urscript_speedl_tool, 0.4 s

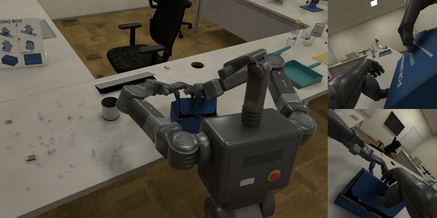R 195 795 1089, -3 98 21, -16 -21 96, 47, tips 15 21 124, 21 85 126, 4 80 125, -12 83 122, -28 80 109. L 178 874 1223, 64 77 1, -64 53 -55, 48, tips 15 -15 124, 21 -78 125, 4 -78 125, -12 -78 122, -28 -81 109. Base. Camera 963, 3 61 79, 100 -6 0

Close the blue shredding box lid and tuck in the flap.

speedl(in_tool([-0.008, 0.016, 0.023, -0.36, -0.02, 0.05]), a=5) # right
rq_move(153) # right
set_thumb([0.000, 0.013, -0.002]) # right
set_index([0.000, -0.006, 0.000]) # right
set_middle([0.000, -0.002, 0.000]) # right
set_ring([0.000, -0.003, 0.000]) # right
set_little([0.000, -0.003, 0.000]) # right
speedl(in_tool([0.025, 0.006, 0.008, -0.01, 0.02, 0.03]), a=5) # left
rq_move(128) # left
set_thumb([0.000, 0.000, 0.000]) # left
set_index([0.000, 0.000, 0.000]) # left
set_middle([0.000, 0.000, 0.000]) # left
set_ring([0.000, 0.000, 0.000]) # left
set_little([0.000, 0.000, 0.000]) # left
set_base([0.000, 0.000, 0.000])
